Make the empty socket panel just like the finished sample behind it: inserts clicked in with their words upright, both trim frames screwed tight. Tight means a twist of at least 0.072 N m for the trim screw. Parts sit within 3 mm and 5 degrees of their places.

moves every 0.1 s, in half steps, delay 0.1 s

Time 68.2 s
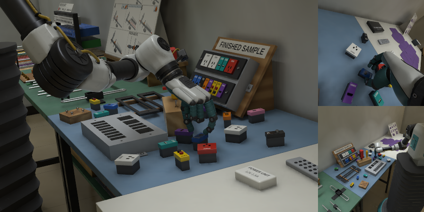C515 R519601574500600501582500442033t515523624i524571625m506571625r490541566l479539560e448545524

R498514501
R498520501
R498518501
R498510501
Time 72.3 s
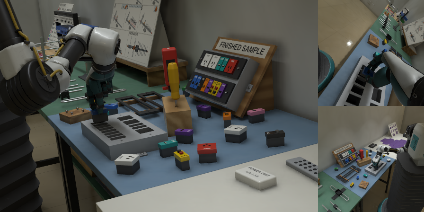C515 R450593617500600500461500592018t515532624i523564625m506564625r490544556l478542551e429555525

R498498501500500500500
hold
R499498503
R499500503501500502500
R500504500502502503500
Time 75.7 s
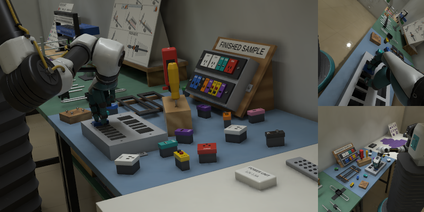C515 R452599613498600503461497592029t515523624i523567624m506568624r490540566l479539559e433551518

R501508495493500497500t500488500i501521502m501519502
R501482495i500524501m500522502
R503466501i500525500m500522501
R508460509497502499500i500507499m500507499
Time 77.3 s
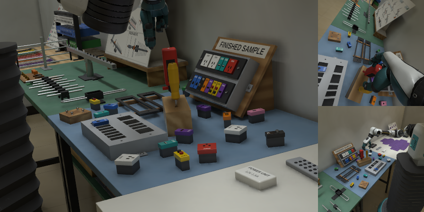C515 R498548625497600498501502600056t515511624i524582625m507583626r490540566l479539559e477515529

R614528468498532497500
R602558457498532497500
R586582446499530498500
R574598437499530498500
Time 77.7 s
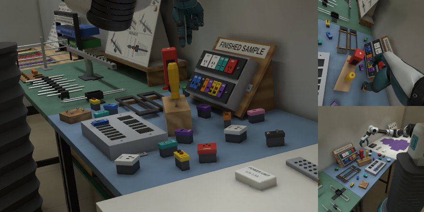C515 R520555619497600497523504597056t515511624i524582625m507583626r490540566l479539559e476515527

R566606427500528496500
R556610422500526496500
R549608414502524496500
R542606407502524496500
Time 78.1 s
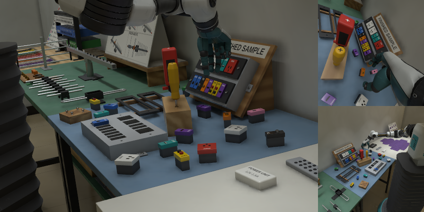C515 R534577604497600497541503591056t515511624i524582625m507583626r490540566l479539559e473518522

R535596411502522496500
R525584422502518496500
R518566440502514496500
R509542462501510497500
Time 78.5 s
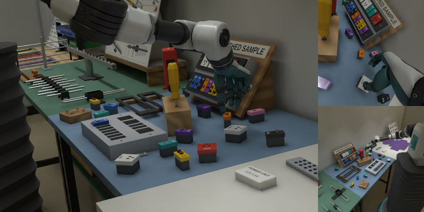C515 R541596587499600500554501584056t515511624i524582625m507583626r490540566l479539559e469522519

R502522480499506498500
hold
R497498499
hold
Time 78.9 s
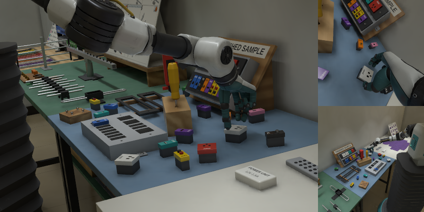C515 R542601583500600500557500582056t515511624i524582625m507583626r490540566l479539559e468523519

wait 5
R497504502
R497512502
R497518502
R497516502
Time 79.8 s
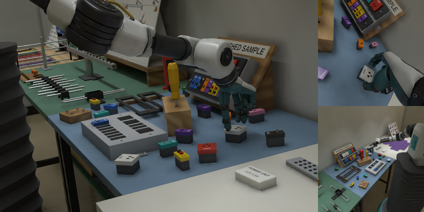C515 R542602583500600500557500582056t515511624i524582625m507583626r490540566l479539559e467525520

hold
R498500501
hold
hold
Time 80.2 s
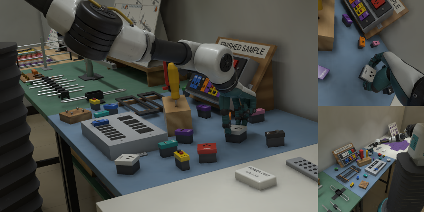C515 R542605583500600500557500582056t515511624i524582625m507583626r490540566l479539559e466527522

hold
Rt500512501i500488500m500488500
Rt500504500i500498500m500497499
Rt500503500i500497500m500497500
Rt500501500i500498500m500498500
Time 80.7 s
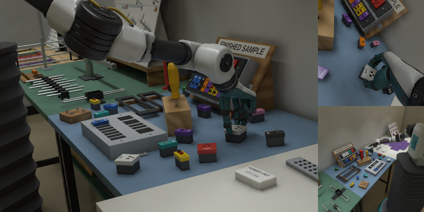C515 R542605583500600500557500582046t515517624i524578626m507578625r490540566l479539559e466527522

Rt501509499i499493499m499493499r500500499l500500499
Rt501515498i499491499m499491498r500500497l501500497
Rt501517497i499491499m500492498
Rt501518497i499490499m500491498r500500497l501501497
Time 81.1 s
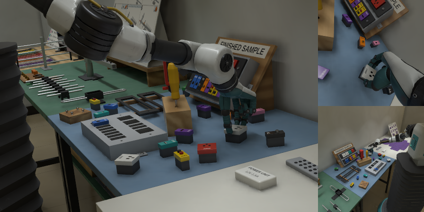C515 R542605583500600500557500582040t515519624i523574626m506574625r490540563l479539557e466527522

R497484502t501518496r500500497
R498466501l500500498
R496440512500506500500r500500497l500500498
R489418532500518500500
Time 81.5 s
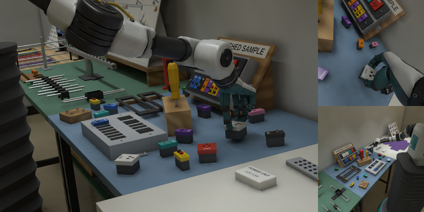C515 R542600584500600500558500581040t515519624i523574626m506574625r490540560l479540554e468523519

R480418556500530500500r500501497l500501498
R473442579500540500500
R470468593500548500500
R462460595500552500500i500490498r500501499l500501499
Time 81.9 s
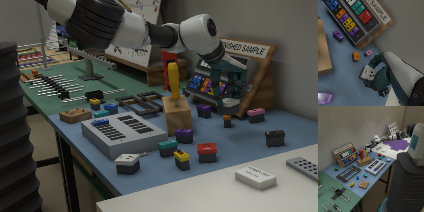C515 R538588598500600500577500564040t515519624i523574626m506574625r490541557l479541552e466527522

R451436586500554500500
R442404563500550500500
R433382540500542500500i499491498r499501499l500500499
R431370525500536500500
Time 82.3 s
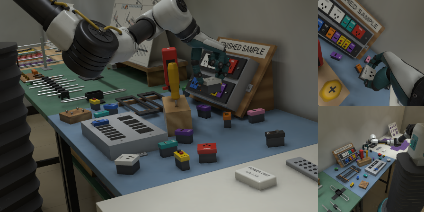C515 R527571611500600501594500534040t515519624i524573626m506574625r490542557l478542551e462538534

R429368522498536501500
R434388521498534501500
R440418520498528501500
R455460515498520504500
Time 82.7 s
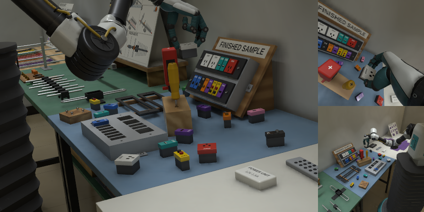C515 R515548615501600501599499511040t515519624i524574626m506574625r490542556l478542551e459544551

R473496509498512504500
R488512503
hold
hold
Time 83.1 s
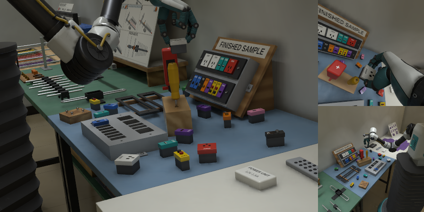C515 R511549616500600500600500505040t515519624i524574626m506574625r490542556l478542551e456547556

R497496502
hold
B500502498
B499510489
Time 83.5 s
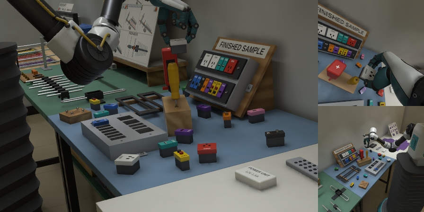C515 R511549616500600500600500506040t515519624i524574626m506574625r490542556l478542551e456547557

B499522474
B499535459
B498545448
B498552441
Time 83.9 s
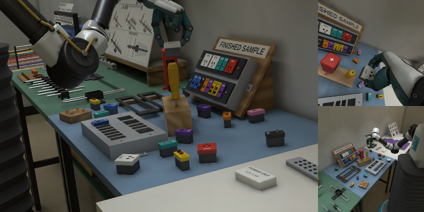C515 R503549605499600500600501494040t515519624i524574626m506574625r490542556l478542551e440548554

R494496501499500498500 B499552441
B499548445
R509502499 B498539454
B499528467
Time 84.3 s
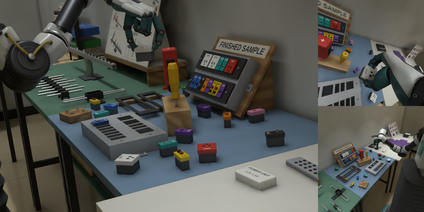C515 R487548593500600500598500478040t515519624i524574626m506574625r490542556l478542551e418547550

B499515483
hold
hold
hold
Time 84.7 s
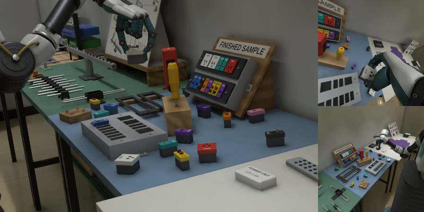C515 R485549590500600500597500475040t515519624i524574626m506574625r490542556l478542551e414547550

hold
hold
hold
hold
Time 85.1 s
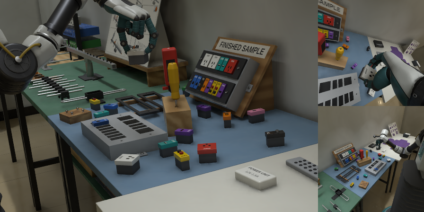C515 R485549590500600500597500475040t515519624i524574626m506574625r490542556l478542551e414547551

hold
R495508510500508500500
R487520524500516500500
R476544549500530500500
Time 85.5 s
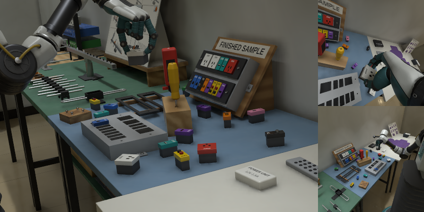C515 R484551592500600500595500470040t515519624i524574626m506574625r490542556l478542551e412550557

R469562568500544500500
R459578583500554500500
R458584589497558499500
R457588587497560499500
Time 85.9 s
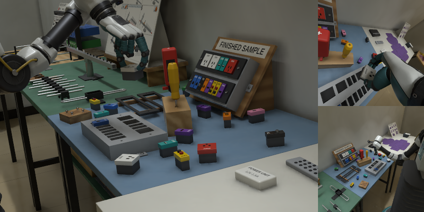C515 R477566607500600500580501439040t515519624i524574626m506574625r490542556l478542551e398555583

R458588586499560498500
R462590579500556500500
R463594574502552499500
R472582554502538499500
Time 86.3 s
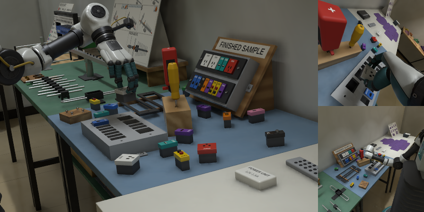C515 R470585624500600500550500413040t515519624i524574626m506574625r490542556l478542551e393550600

R480560533500524500500
R490530515
R494510506502504499500
hold
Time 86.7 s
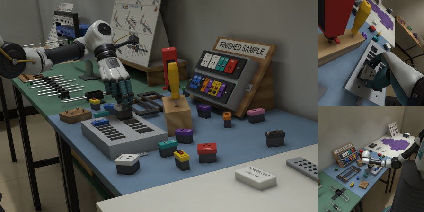C515 R467594628500600500540500408040t515519624i524574626m506574625r490542556l478542551e393548603

hold
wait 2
R499496498
R498496497
hold
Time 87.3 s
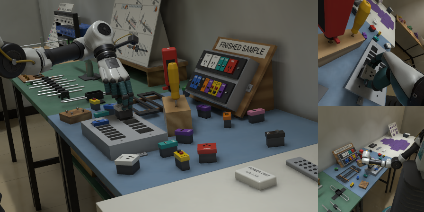C515 R468594628500600500540500408040t515519624i524574626m506574625r490542556l478542551e393549603

hold
hold
R500498500
R501500502500502500500
R500500500
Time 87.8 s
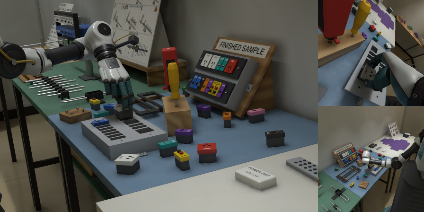C515 R468594628500600500539500408040t515519624i524574626m506574625r490542556l478542551e393548603

R500500500
R497504499
R497510499
R497522499
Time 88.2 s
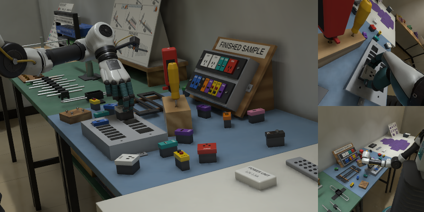C515 R468596628500600500539500408040t515519624i524574626m506574625r490542556l478542551e393548603

R497532499
R497524499
hold
hold
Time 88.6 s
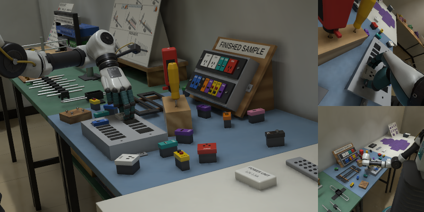C515 R468601628500600500539500408040t515519624i524573626m506574625r490542556l478542551e394548603

hold
R497498499t501509499i499495499m500496499
Rt499500500i500500501m500499500
R498496501t500498500i500502500m500502500
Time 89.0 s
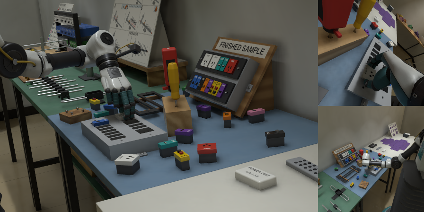C515 R468601628500600500539500408041t515517624i524574626m507574625r490542556l478542551e394548603

R498490501t500496500i500504500m500504500
R497478502t500494500i500508499m500508500r500499502l500499501
R497466499r501497503l501497503
R502474485t500498500i500504500m500504500r500499506l501498505
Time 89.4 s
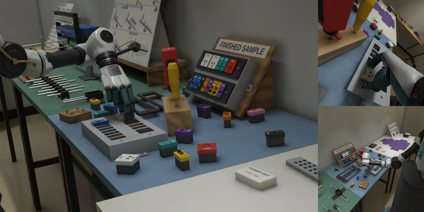C515 R468597628500600500539500408054t515512624i524581625m507581626r490541558l478540552e393548603

R507488470m500501500r500499504
R511498461498500501500r500500503l500500502
R511502463i500499500r500500502l500500503
R507508477r500500502
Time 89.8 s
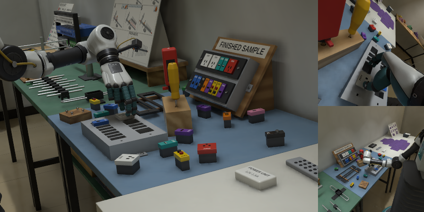C515 R470597621500600500539500408056t515512624i524582626m507582626r490540563l478539556e395550598

R500514493r500500502l500500503
R496522500r500500502
R496526500r500500502l501500501
R495528499
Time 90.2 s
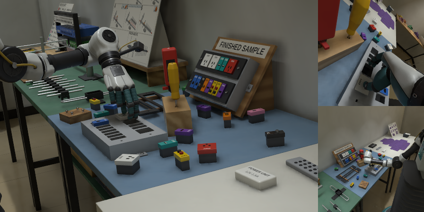C515 R471598620501600501539501408055t514512624i524582626m507582626r490540565l478539559e395550598

hold
Rt502500501
Rt502500501
hold
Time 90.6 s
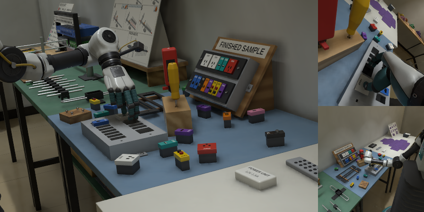C515 R471599620500600503539502408055t513511624i524582626m507582626r490540566l479539559e395551597

R493510500t503500501i500501500
R494484501
R500462493t503500501
R510444478t501500500
R521448445497502499500t499500500
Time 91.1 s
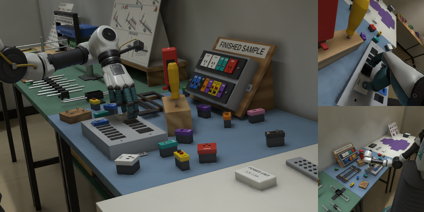C515 R472595619500600501539501408056t517511625i524582626m507582626r490540566l479539559e396551596

R536460408
R549474379
R557486370500502500500
R559494369500504500500
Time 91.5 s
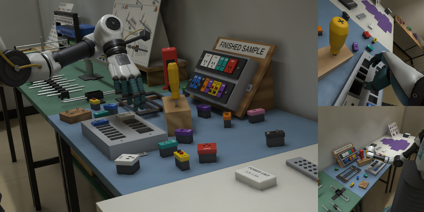C515 R480588600500600500538500408056t516511625i524582626m507582626r490540566l479539559e403553580

R559494369
R556494365499504498500
R558494364499504498500
R558498367
